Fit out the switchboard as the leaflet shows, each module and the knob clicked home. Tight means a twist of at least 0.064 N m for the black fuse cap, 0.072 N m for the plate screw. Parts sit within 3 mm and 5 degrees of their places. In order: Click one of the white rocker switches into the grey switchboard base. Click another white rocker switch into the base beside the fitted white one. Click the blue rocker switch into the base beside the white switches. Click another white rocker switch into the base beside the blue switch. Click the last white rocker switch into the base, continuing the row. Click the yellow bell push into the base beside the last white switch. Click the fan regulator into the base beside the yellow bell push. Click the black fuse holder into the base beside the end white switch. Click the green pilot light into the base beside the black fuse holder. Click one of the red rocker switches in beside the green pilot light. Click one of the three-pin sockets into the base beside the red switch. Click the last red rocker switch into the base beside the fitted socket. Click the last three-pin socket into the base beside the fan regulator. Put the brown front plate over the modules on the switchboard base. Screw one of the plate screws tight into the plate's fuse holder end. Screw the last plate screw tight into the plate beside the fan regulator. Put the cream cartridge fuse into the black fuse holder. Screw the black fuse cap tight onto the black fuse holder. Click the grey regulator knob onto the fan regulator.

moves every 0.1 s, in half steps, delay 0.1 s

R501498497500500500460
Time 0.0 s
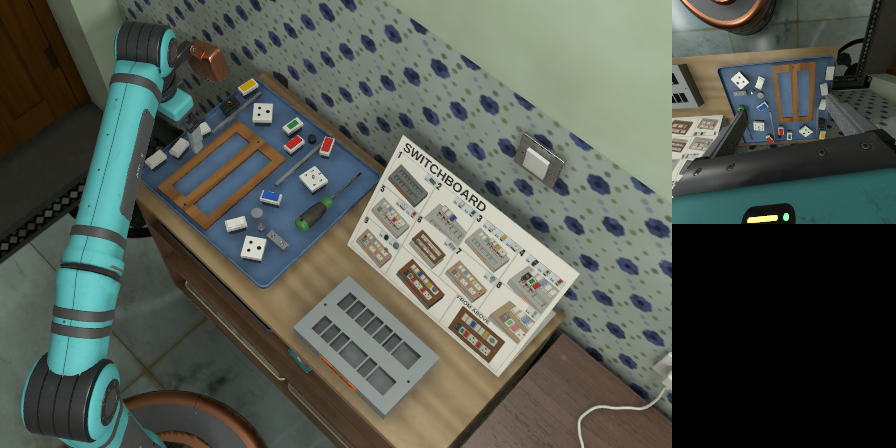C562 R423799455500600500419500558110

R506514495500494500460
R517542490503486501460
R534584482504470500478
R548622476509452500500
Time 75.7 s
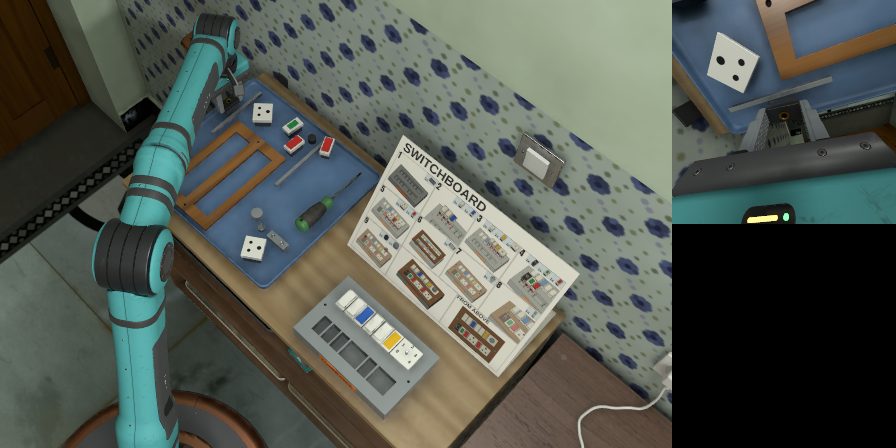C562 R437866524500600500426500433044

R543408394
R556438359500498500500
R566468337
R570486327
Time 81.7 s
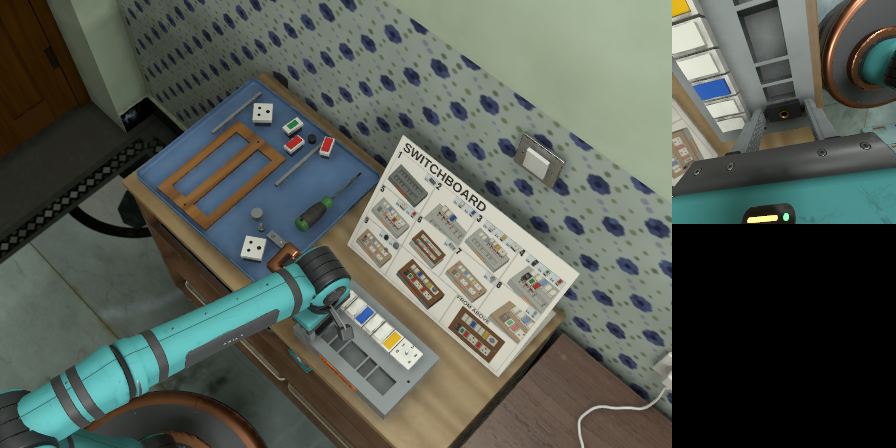C562 R492865385499600500429500429056

R482450608500502500503
R475468650
R472482674500502500500
R469492682
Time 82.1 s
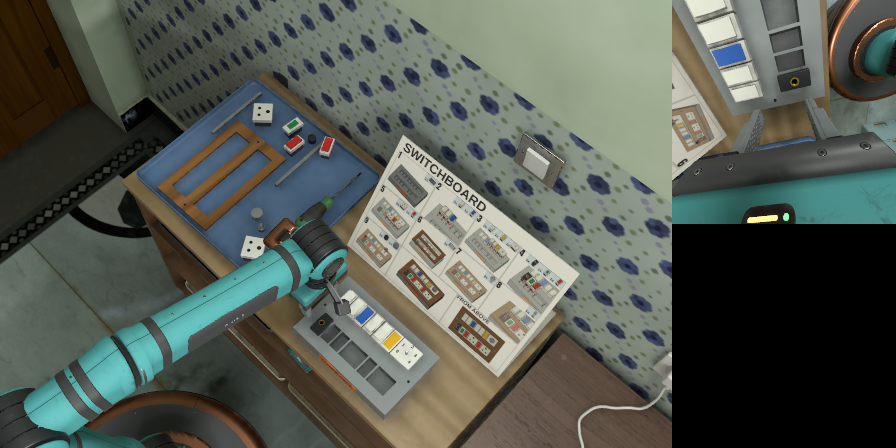C562 R490857397499600500429499430059

R469496686502502499500
R469498686502504499500
R469500686
R467500687502504499500
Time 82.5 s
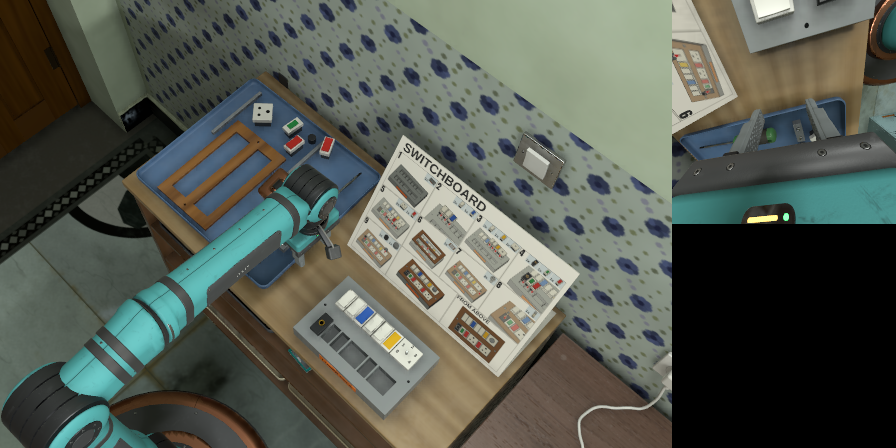C562 R487856424500600499428499431059

R467500687
R468498689503504501500
R470498688503504501500
R470500688
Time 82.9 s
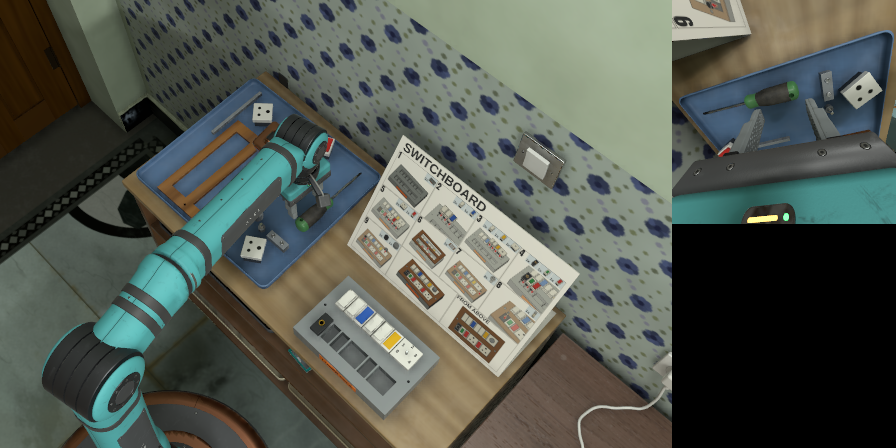C562 R482856452500600499427500432059

R469500686502504499500
R469500686
R470502683
R472508674503502501500
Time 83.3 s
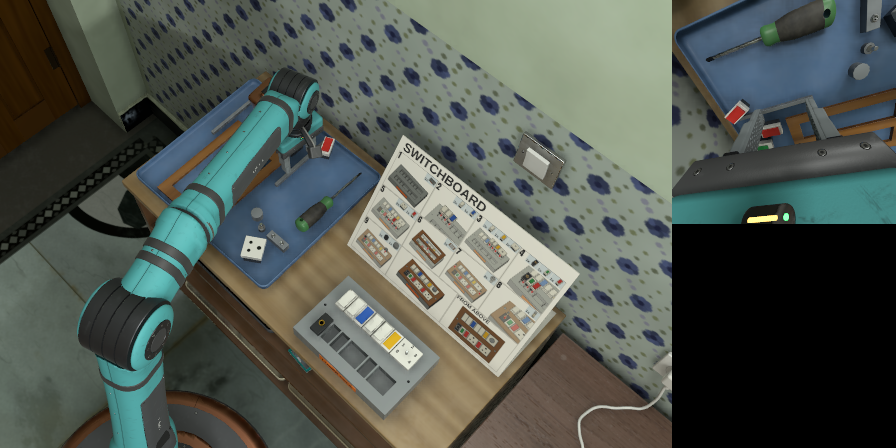C562 R479856477500600500426500433059

R475518655501502502500
R482532614
R488542574
R496534535502502499500
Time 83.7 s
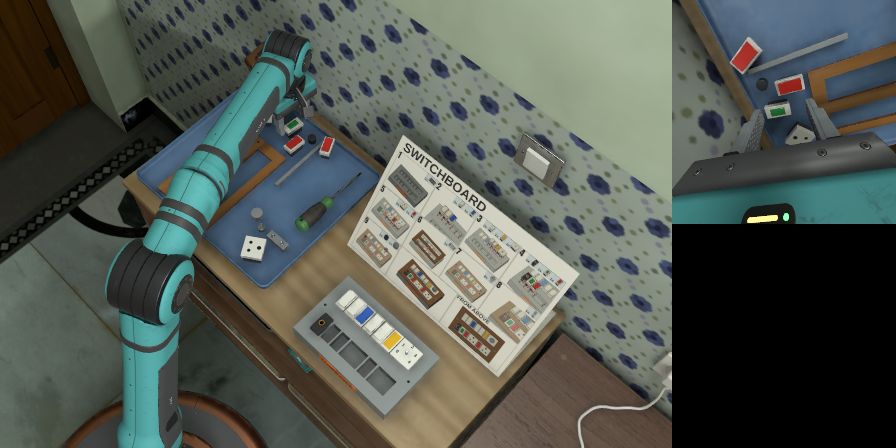C562 R475858505500600499425500434059

hold
R499508503
hold
hold
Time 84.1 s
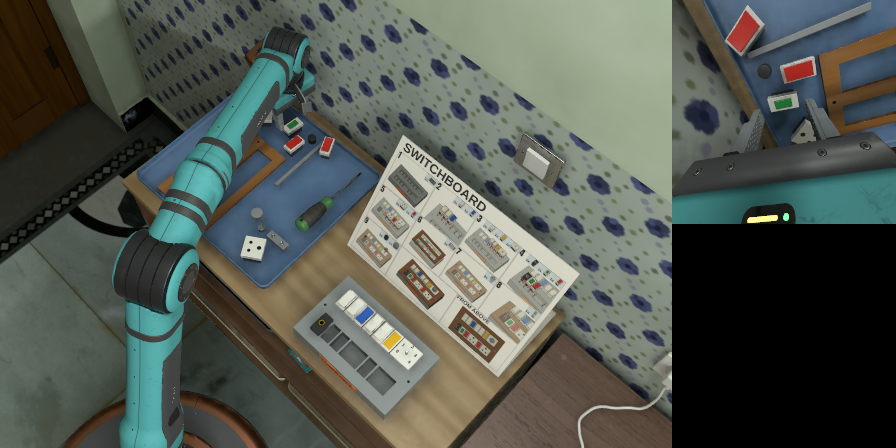C562 R474863509500600500424500435059

hold
R501496497
hold
R503496497
R503494497
hold
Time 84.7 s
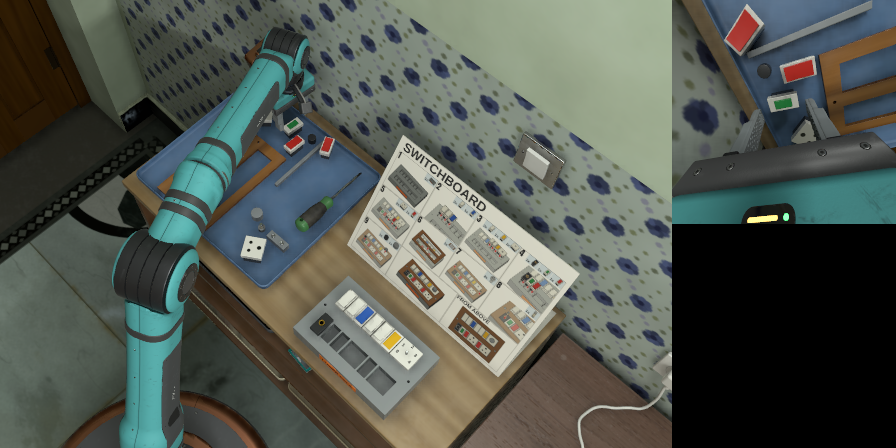C562 R474863509500600500424500435059

hold
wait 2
R500514496
R500528496500502500500
R502536495
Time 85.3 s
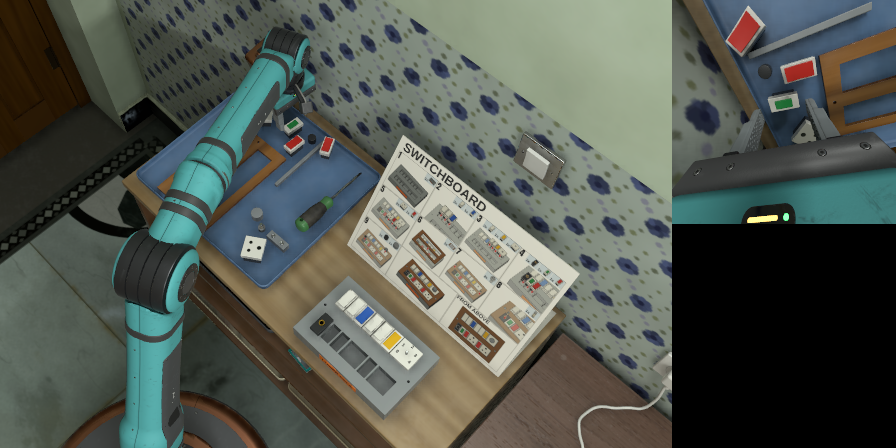C562 R474863509500600500424500435059

R501534497
R501524497
R501516497
R501508497
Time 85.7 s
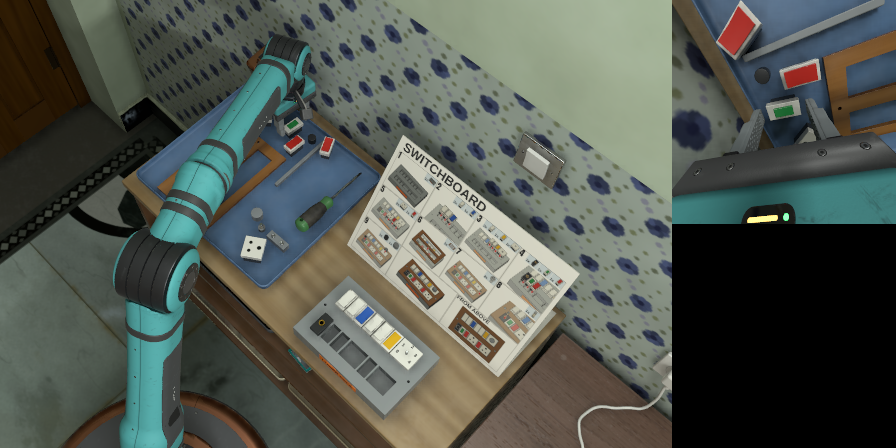C562 R475869509500600500424500436059

R501502497500500500460
R499500498500500500460
R499498498500500500460
R499498498500500500490
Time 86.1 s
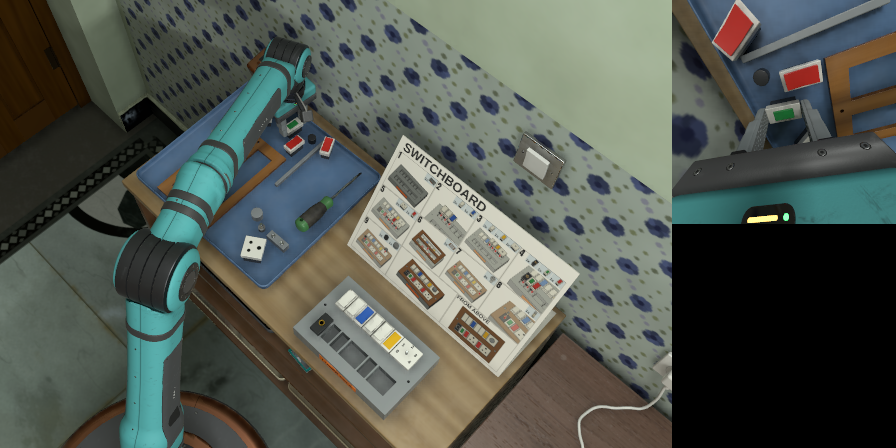C562 R475870509500600500424500436044

R501494497501500502490
R501470497501500502490
R501442493
R506408471
R511394438
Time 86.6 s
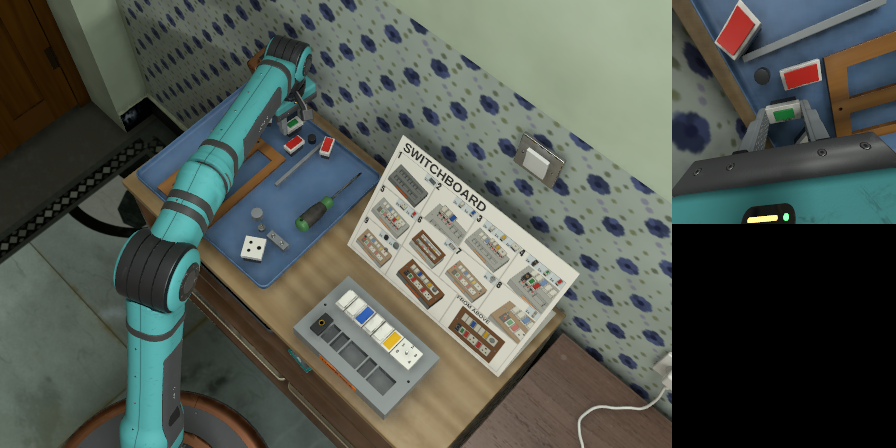C562 R475867509500600500424500436044

R520408396500498500500
R525436358
R529466334500496500500
R530484323
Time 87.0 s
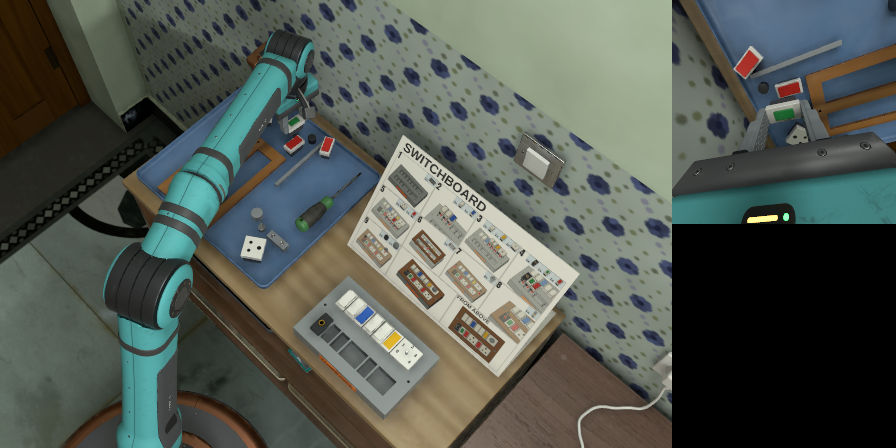C562 R476855500500600500424500435044

R532492318499496498500
R532496318
R532498318499496498500
R532498318
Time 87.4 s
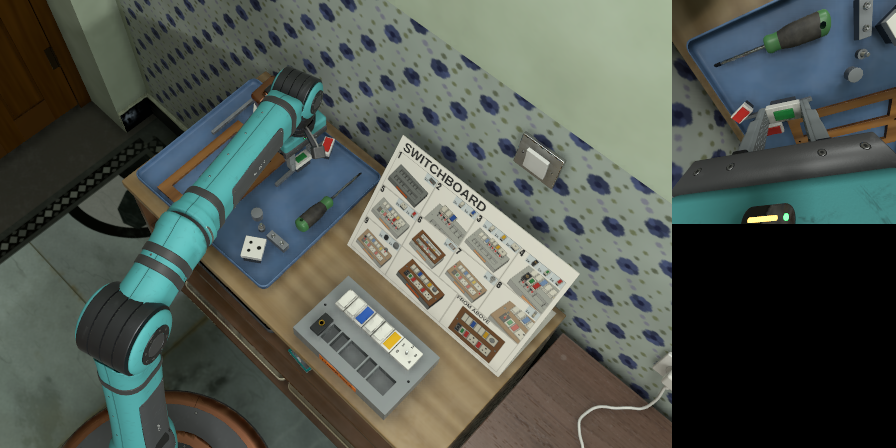C562 R481852475500600501425500434044

R532498318498496501500
R531498318498496501500
R531498318
R531498318499496498500
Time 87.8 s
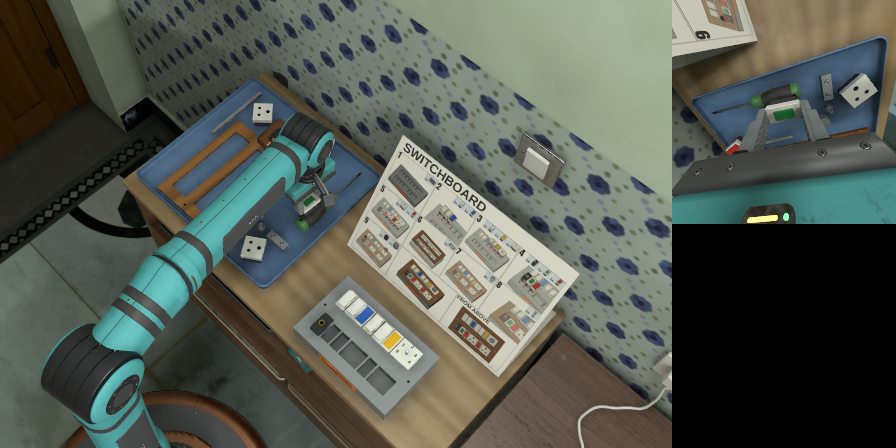C562 R486852444500600501426500432044

R532498318499496498500
R532498318
R532498318497496499500
R531498320
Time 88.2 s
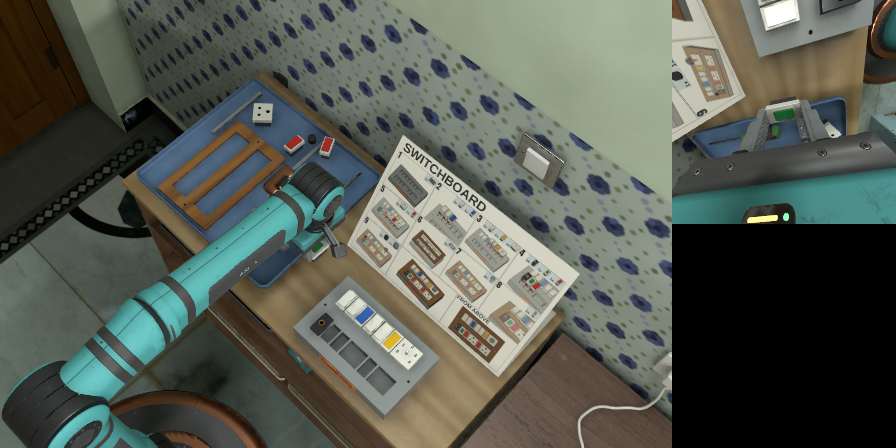C562 R490852417500600501428501431044

R529502330
R526506347498498501500
R521514378
R515520414
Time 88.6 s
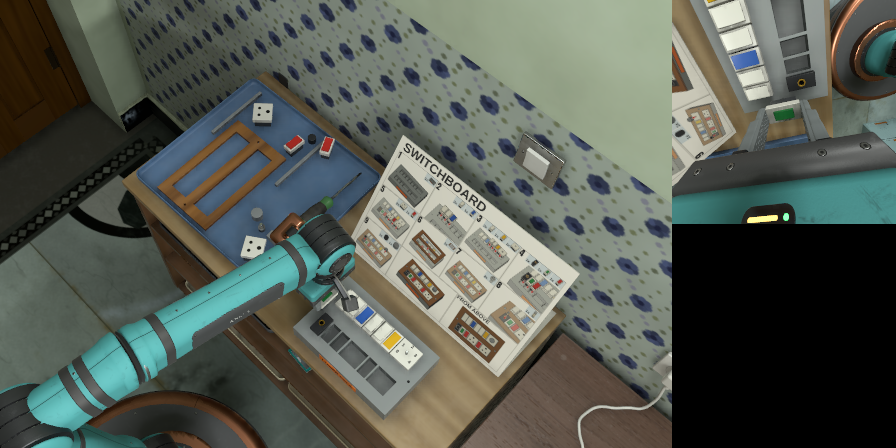C562 R494853394500600501429500430044

R510518449
R503512474499500498500
hold
hold
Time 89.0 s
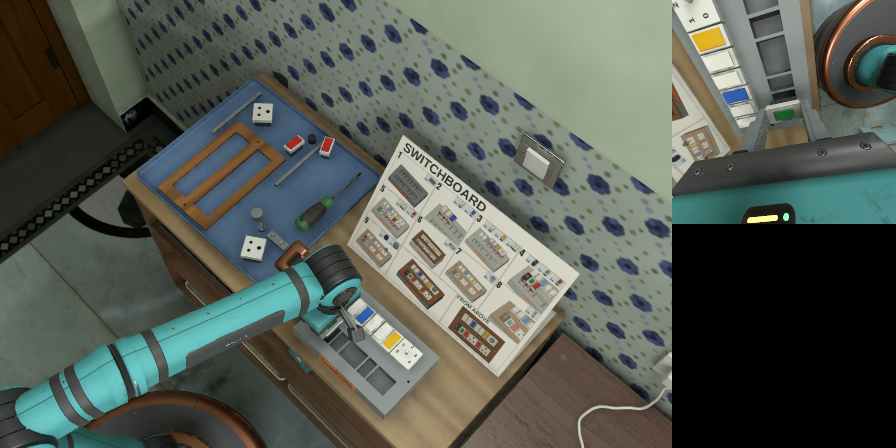C562 R496855381499600500429500429044

R499498498
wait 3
R497498499
R496500500
hold
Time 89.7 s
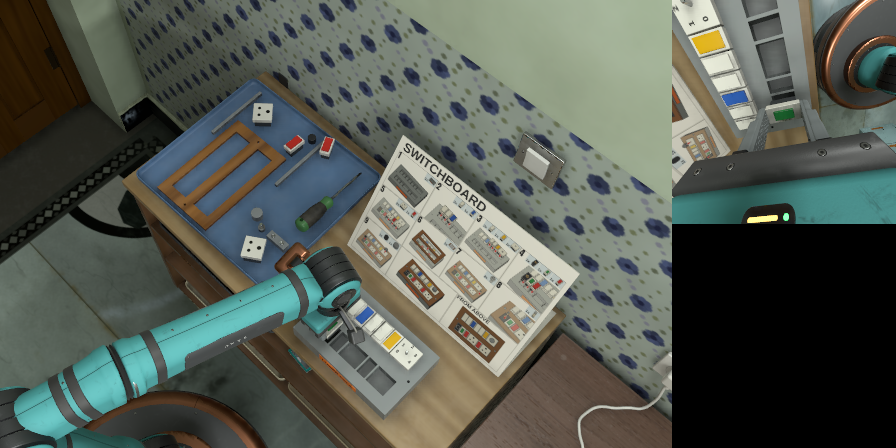C562 R497856380500600500429500429044

hold
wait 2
R500512500
R500526500501498502500
R500534500
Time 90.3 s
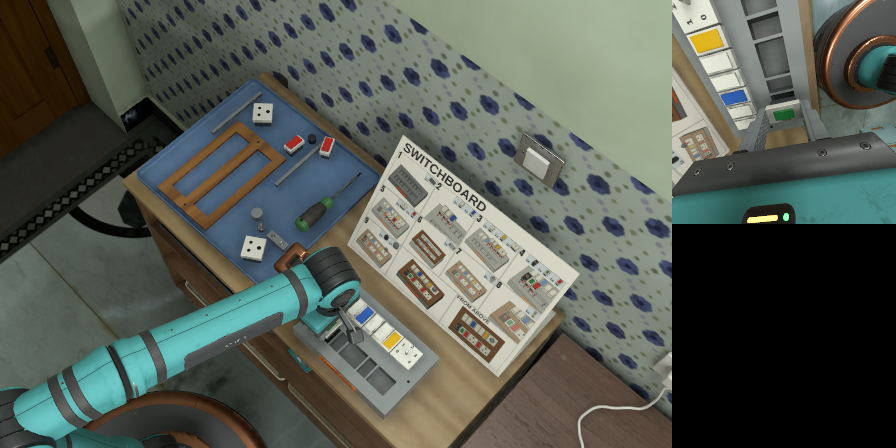C562 R496856381500600500429500429044

R500532500
R499532498
R497536499
R497544499
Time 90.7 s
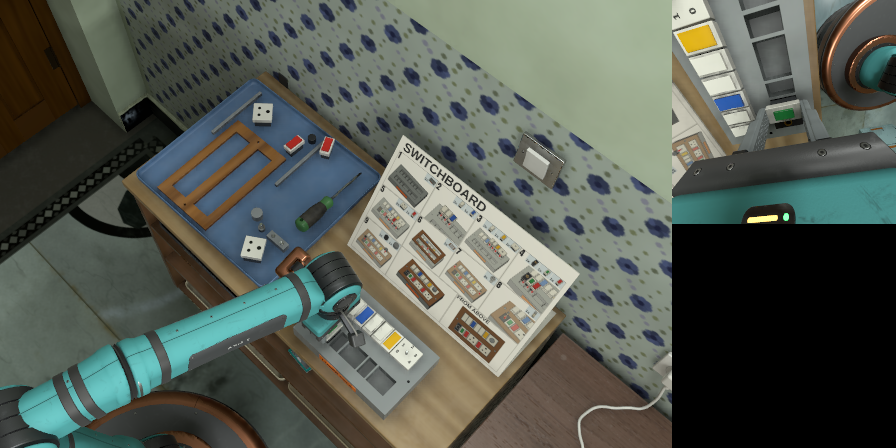C562 R496862381499600500430500429044

R497548499
R497538499
R497528499
R497512499
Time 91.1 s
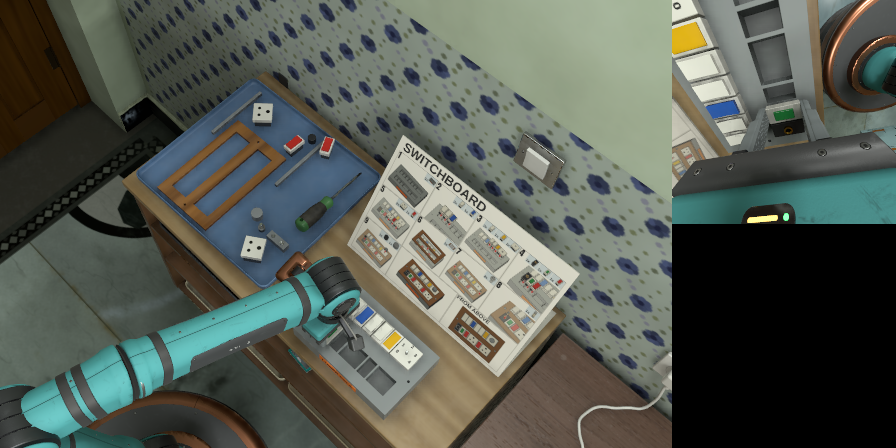C562 R496866381500600500430500429044

R497500499
R497498499
R497496499
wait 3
R497496499500500500512
hold
hold
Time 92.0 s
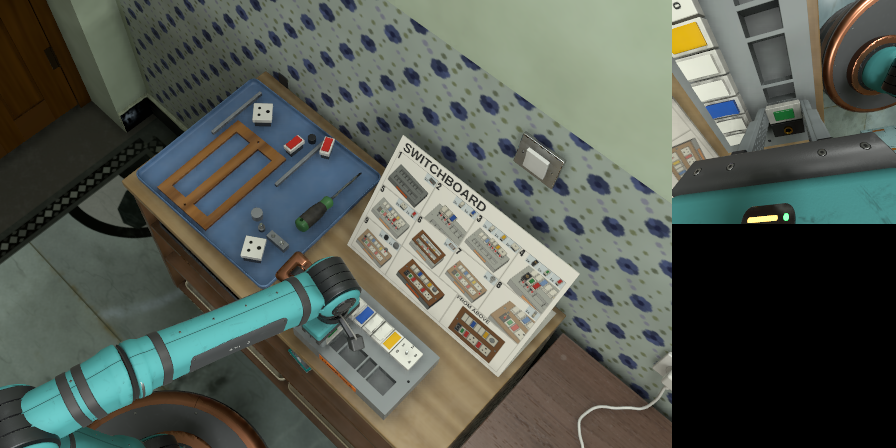C562 R496866381500600500430500429045

hold
R497484503
R496458511
R492442544
R481444592
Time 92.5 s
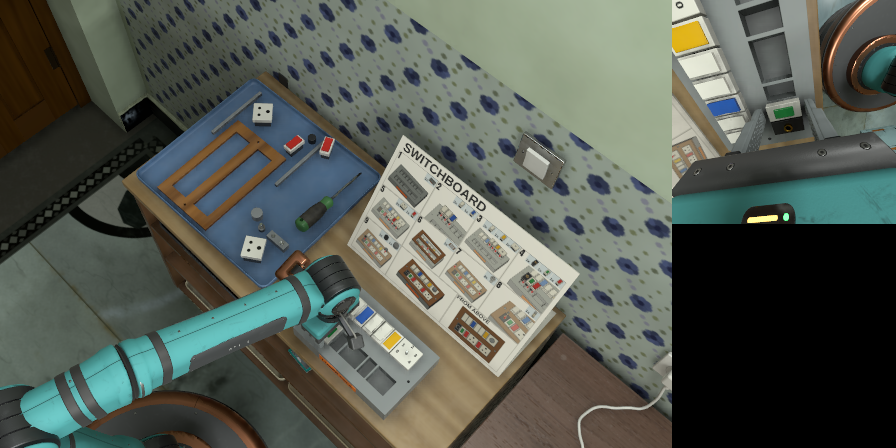C562 R496864381499600500430500429056

R472460641500500500503
R465478673
R462490685500502500500
R460494690
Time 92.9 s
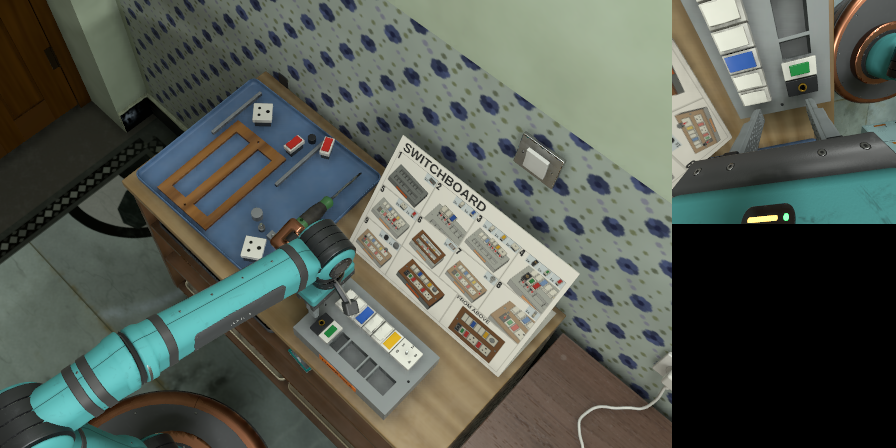C562 R494857397500600500430500429059

R459496693
R460498695
R460500695
R460500695
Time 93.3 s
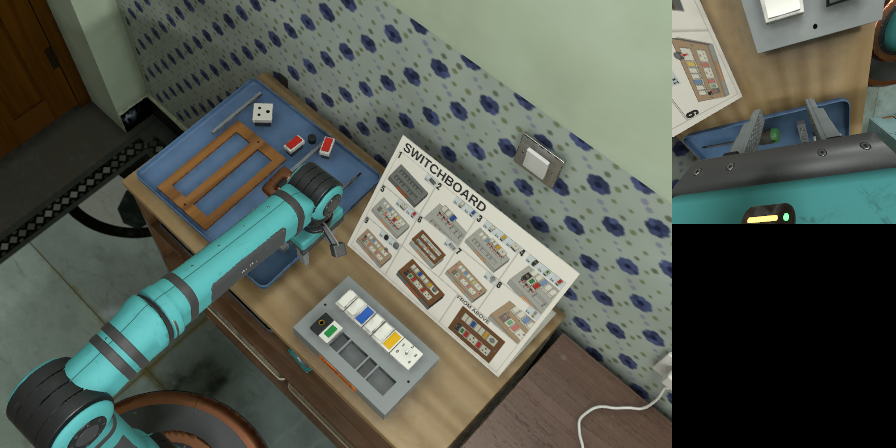C562 R488856426500600499429499430059

R460500695503502501500
R460500695
R460500695
R460500695
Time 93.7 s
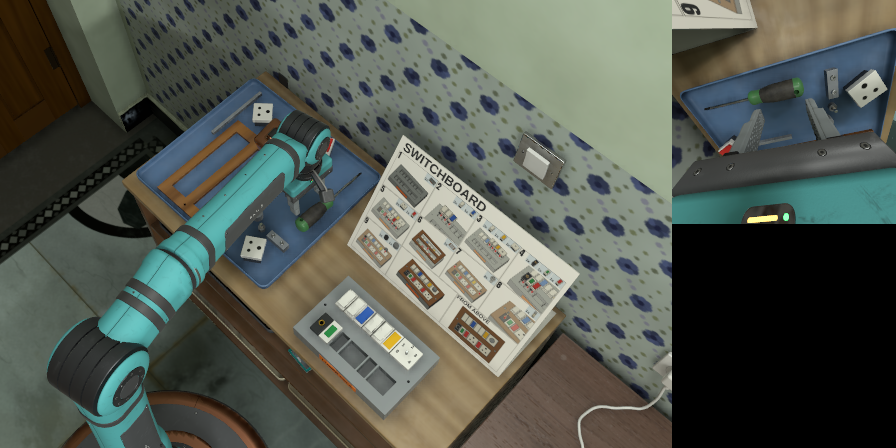C562 R484856451500600499429499430059

R461504688502500499500
R463510678
R471524646
R479538602
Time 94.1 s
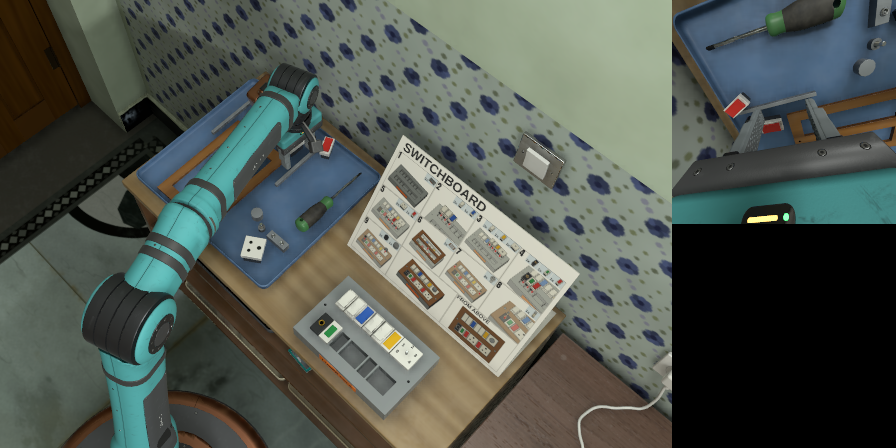C562 R478857483500600499428500430059

R487540559
R495530527
hold
hold
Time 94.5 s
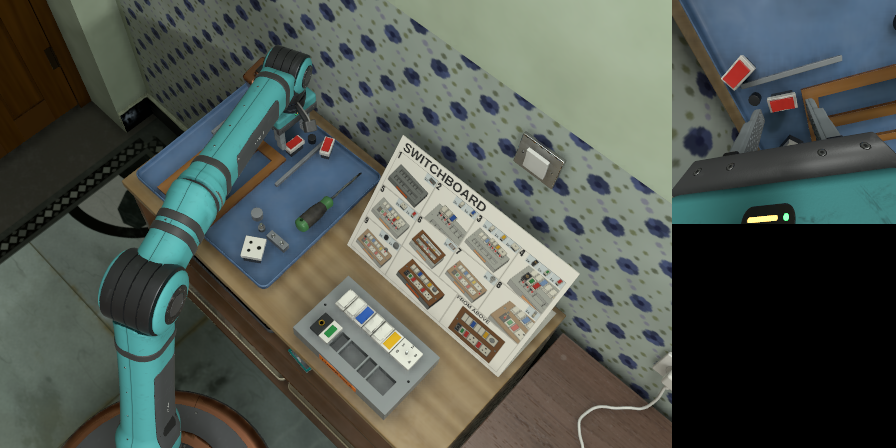C562 R475862496500600500428500430059

hold
hold
R501498497
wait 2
R502496495
hold
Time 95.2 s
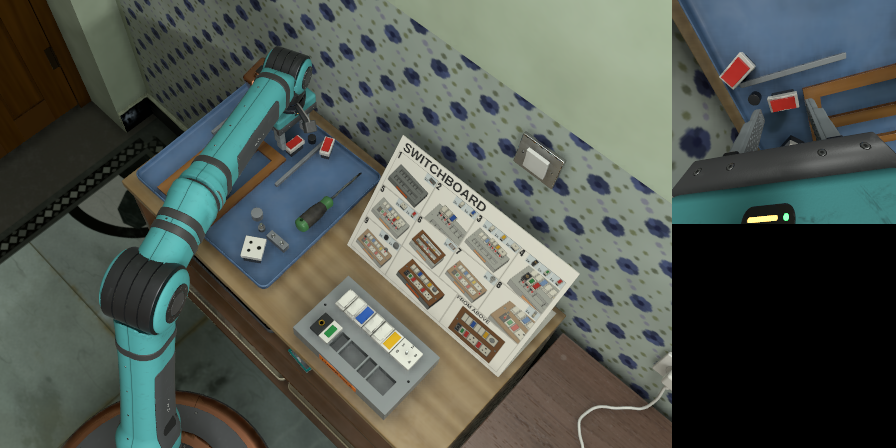C562 R475863497500600500428500430059

hold
R501498497
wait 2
R499512498500502500500
R499526498
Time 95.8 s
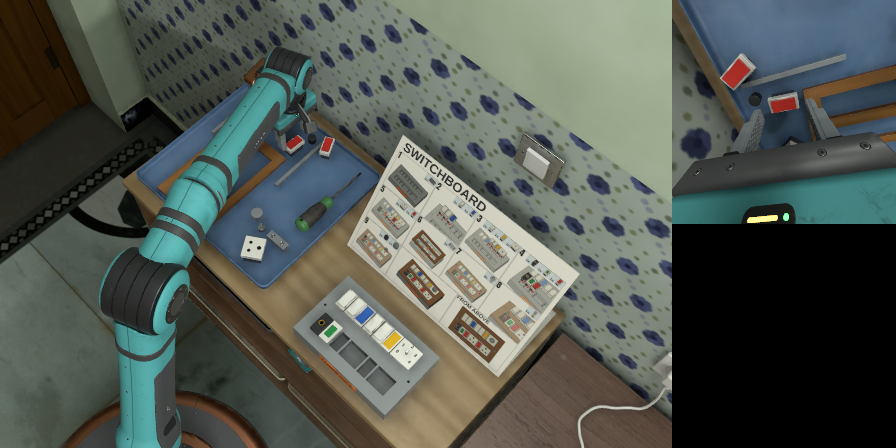C562 R476863496500600500428500430059

R499534498
R501534497
R501526497
R501518497
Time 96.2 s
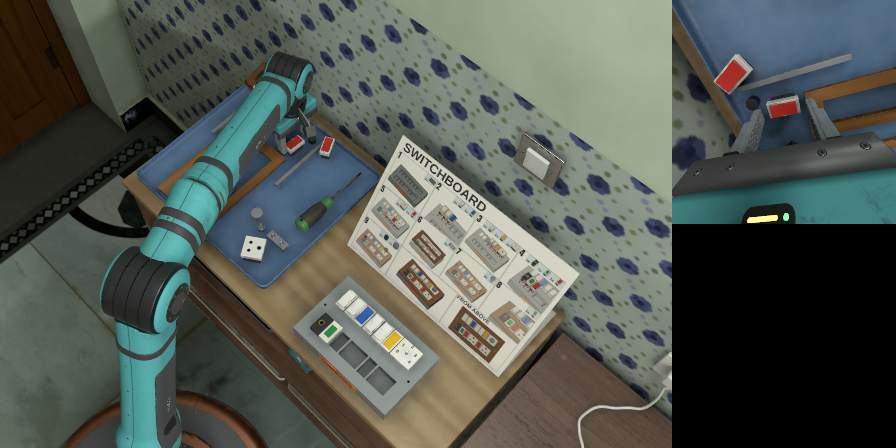C562 R475868497500600500428500431059

hold
R499504498500500500460
R499500498500500500460
R499498498500500500460
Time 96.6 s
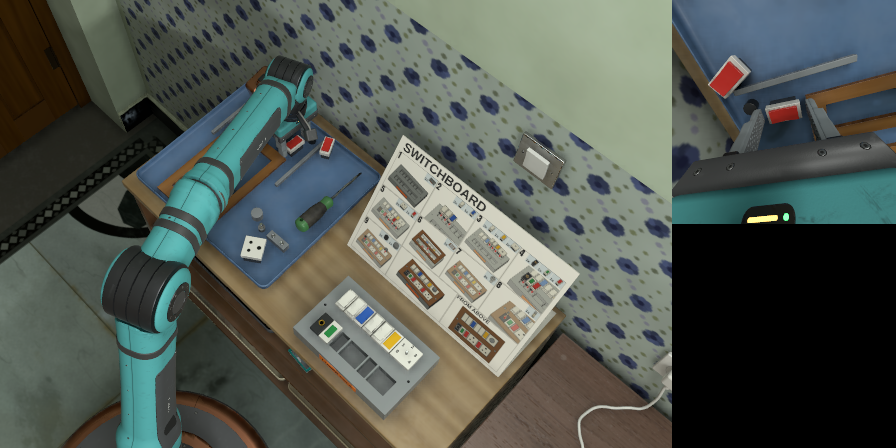C562 R476870497500600500428500431059

R499498498500500500490
R501492497500500500490
R501468497500500500490
R501438493
R506406466
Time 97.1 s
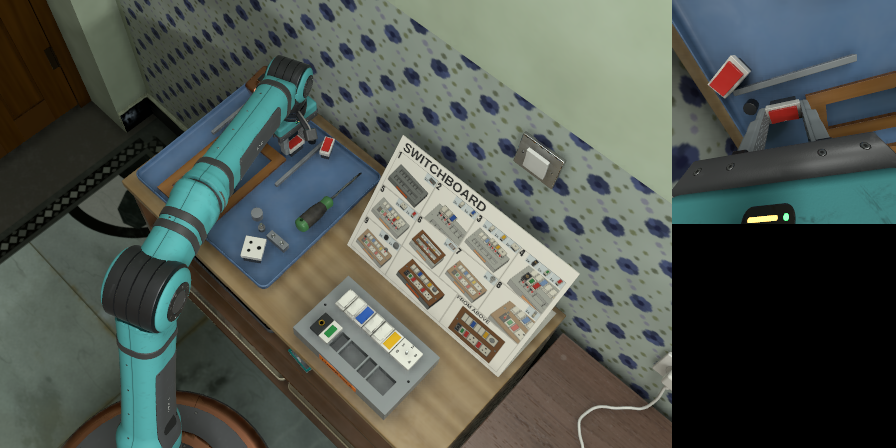C562 R476870497500600500428500431044

R515392432
R524410385
R534438350
R538468326
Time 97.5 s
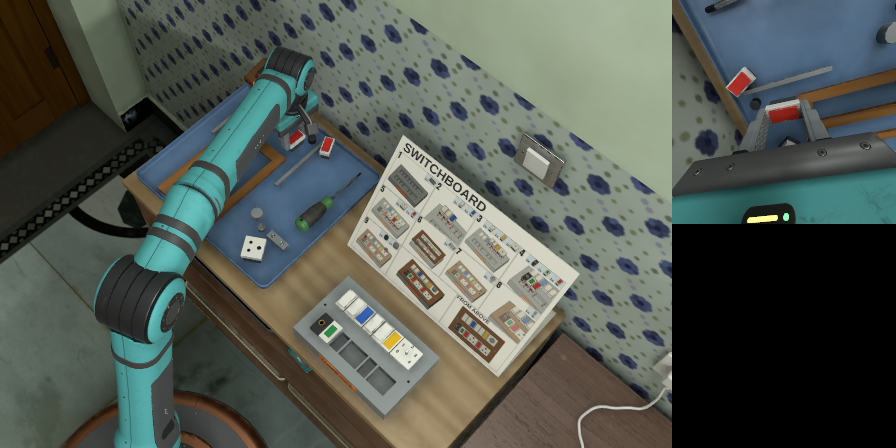C562 R477858492500600500428500431044

R540486316
R539494312
R541498312500498500500
R541498312
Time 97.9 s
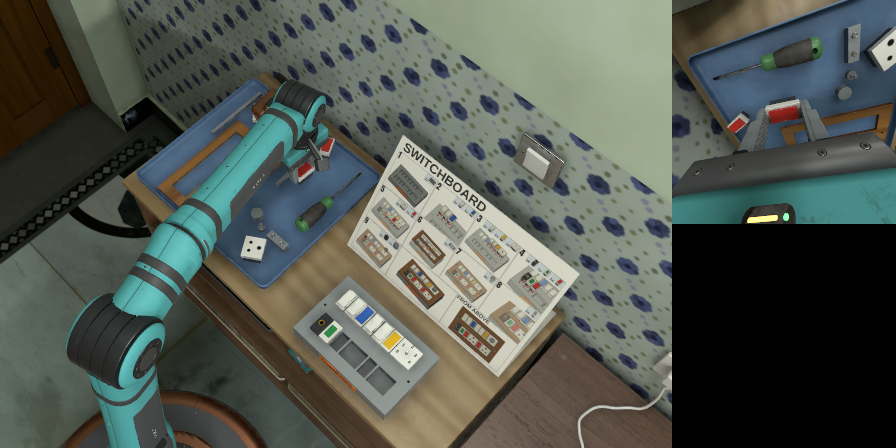C562 R483852464500600500428500431044

R541498312
R541498312
R541498312
R541498312
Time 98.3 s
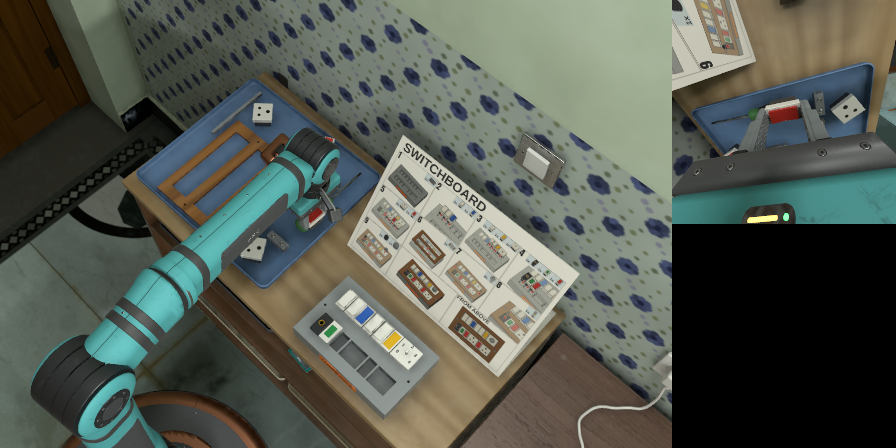C562 R488852436500600501429500430044

R541498312497498499500
R541498312
R539500312
R537502322
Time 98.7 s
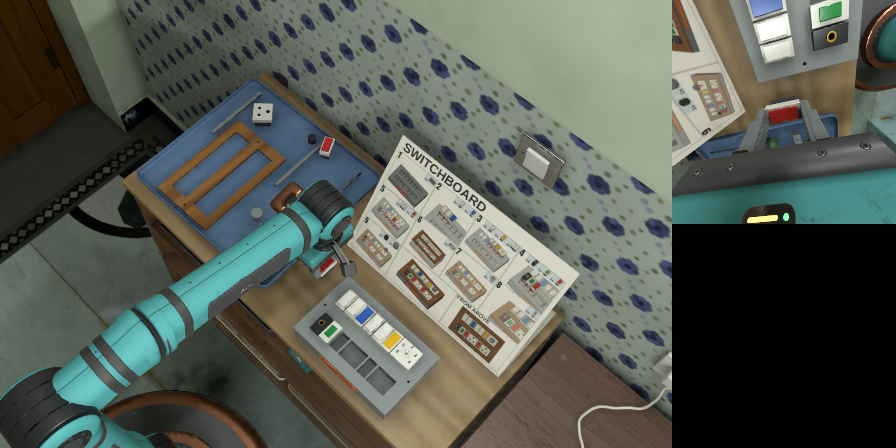C562 R494852408500600501429500430044

R533506337
R526514371
R520522405
R512520444
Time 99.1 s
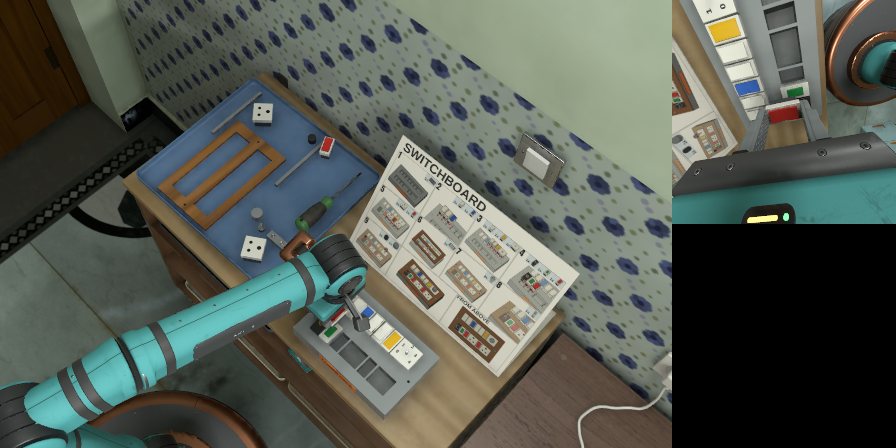C562 R499853383500600501429500429044

hold
hold
hold
R499498498
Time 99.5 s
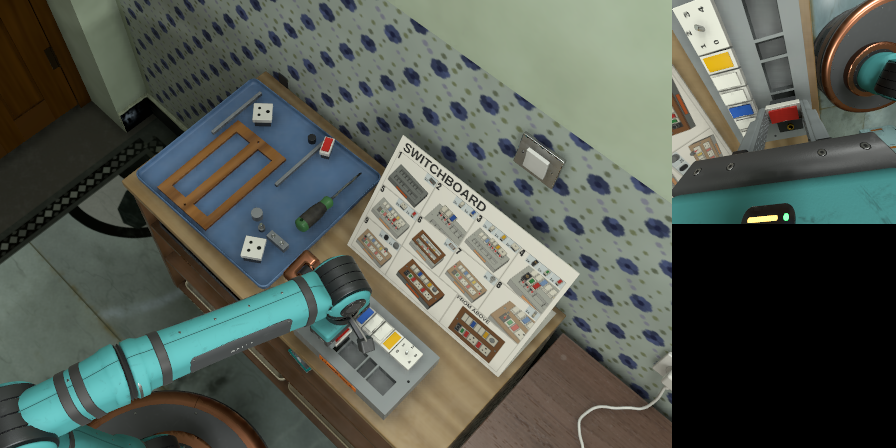C562 R501856376500600500429500429044

hold
hold
hold
R497498499
hold
R496498500
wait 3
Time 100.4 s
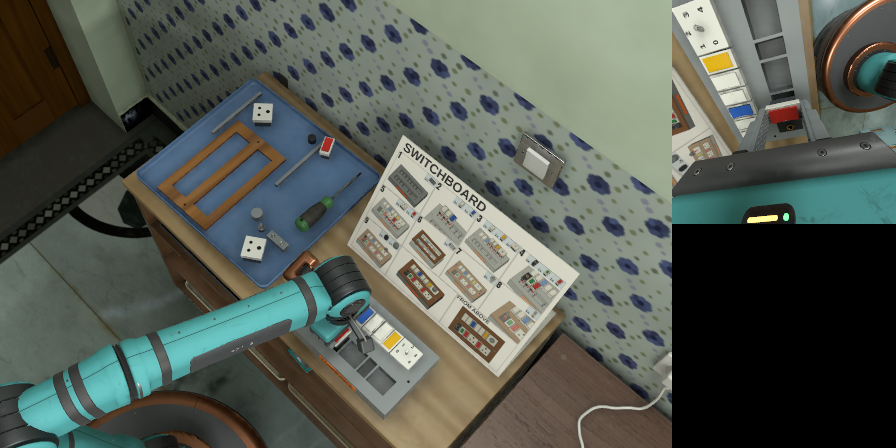C562 R501856376500600500429500429044

hold
R499512498
R499526498503500501500
R499534498
R500534500
R500534500
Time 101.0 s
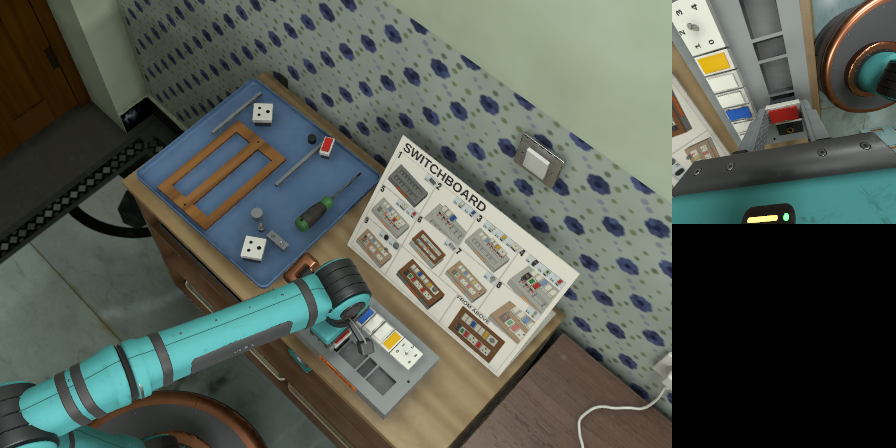C562 R501859376499600501429500429044

R500536500
R497544499
R497546499
R497538499
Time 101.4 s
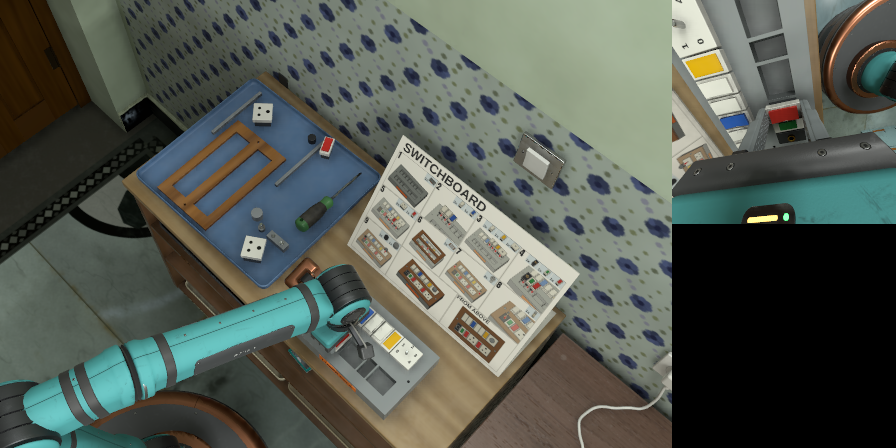C562 R501863376499600501429500429044

R497528499
R497510499
R497498499
R497496499
R499494498
hold
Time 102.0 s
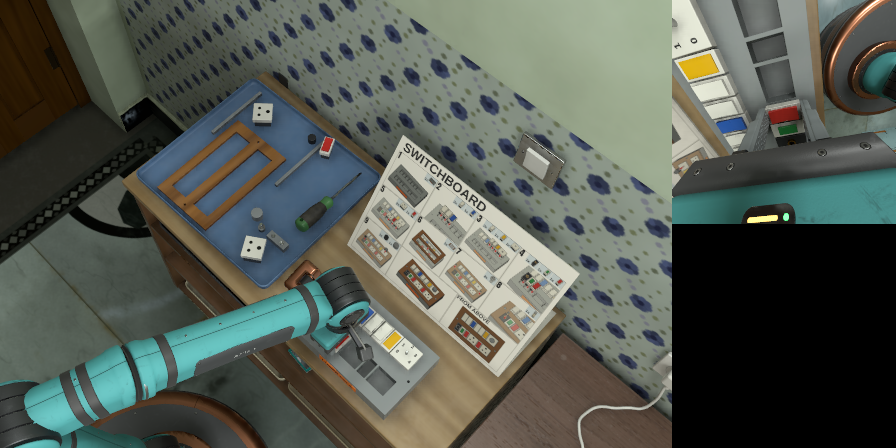C562 R501866376500600501429501429044

hold
hold
R497494499498500501512
hold
hold
